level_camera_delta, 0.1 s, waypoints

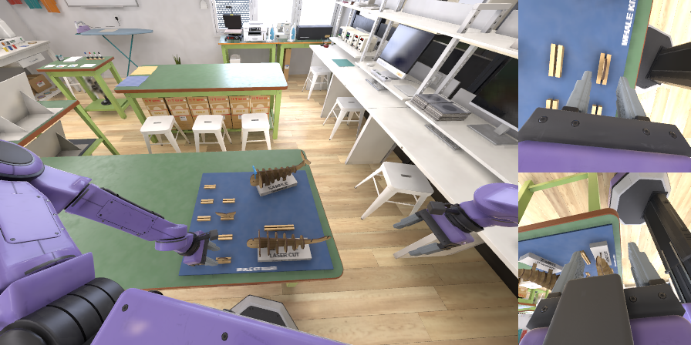R 444 519 193, -42 91 -2, 4 0 -100, 70. L -165 678 189, 39 92 1, 3 0 -100, 39. Base. Camera 762, 0 75 66, 100 0 0

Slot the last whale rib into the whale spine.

R500500499500501501500 L500516501500499500488 B500500499
